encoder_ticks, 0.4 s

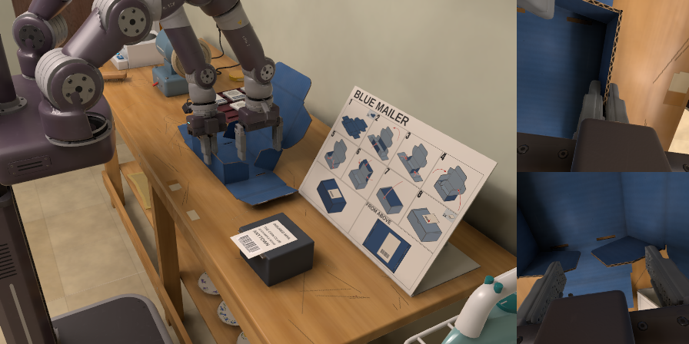R joints -7 49 11 90 0 29 -84, 500 -138 82, 1 0 -100, 100 1 1, 94. L joints -30 36 42 79 39 22 -96, 393 -61 44, -3 -24 -97, -100 0 4, 7. Torso joints 747. Base. Camera -54 -1175 724, 40 76 -52, 88 -47 0
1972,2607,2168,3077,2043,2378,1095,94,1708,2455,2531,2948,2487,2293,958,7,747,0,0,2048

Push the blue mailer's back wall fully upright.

1968,2573,2190,3129,2043,2345,1099,94,1710,2462,2532,2943,2486,2297,954,5,746,0,0,2048
